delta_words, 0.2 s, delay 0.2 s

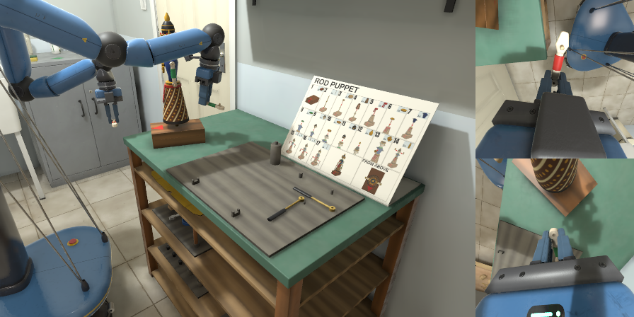R -120 337 1119, -18 98 6, 34 0 94, 16. L -499 447 1222, 5 99 -11, -92 0 -38, 16. Base. Camera 520, 0 45 89, 100 0 0

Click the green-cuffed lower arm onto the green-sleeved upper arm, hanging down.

R right 1 down 1 near 1 tipaway 0 close 16 L right 1 near 1 tipaway 0 close 16 B497509500
